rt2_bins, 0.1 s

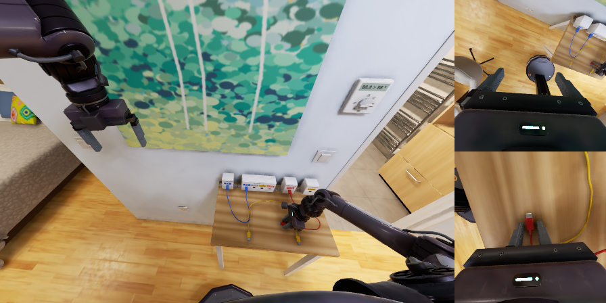R 390 -361 15, 10 26 -96, 94 -35 0, 28. L 507 226 541, 0 0 -100, 0 -100 0, 110. Base. Camera 137 -16 820, 71 -12 -69, -17 -99 0

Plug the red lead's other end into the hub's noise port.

0 128 128 128 128 128 128 255 128 128 128 128 128 128 0 128 128 128
